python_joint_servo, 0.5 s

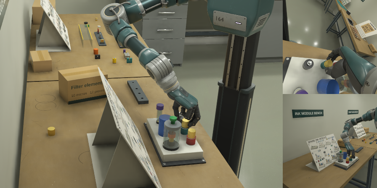R joints 63 38 -96 107 -88 50 126, 360 18 84, 0 -1 -100, -40 92 -1, 24, tips 14 28 123, 24 68 125, 5 67 125, -10 42 56, -22 41 51. Torso joints 839. Base. Camera 1503 671 803, -72 -54 -43, -61 79 5
arm.servo_j([1.099, 0.661, -1.675, 1.863, -1.535, 0.872, 2.197])
arm.gripper.move(0.024)
arm.move_thumb(0.014, 0.028, 0.123)
arm.move_index(0.024, 0.068, 0.125)
arm.move_middle(0.005, 0.067, 0.125)
arm.move_ring(-0.010, 0.042, 0.056)
arm.move_little(-0.022, 0.041, 0.051)
torso.move(0.839)
base.move(0.000, 0.000, 0.000)

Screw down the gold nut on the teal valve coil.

arm.servo_j([1.199, 0.320, -1.744, 1.560, -1.323, 1.503, 1.193])
arm.gripper.move(0.025)
arm.move_thumb(0.014, 0.027, 0.123)
arm.move_ring(-0.010, 0.041, 0.057)
arm.move_little(-0.021, 0.040, 0.052)
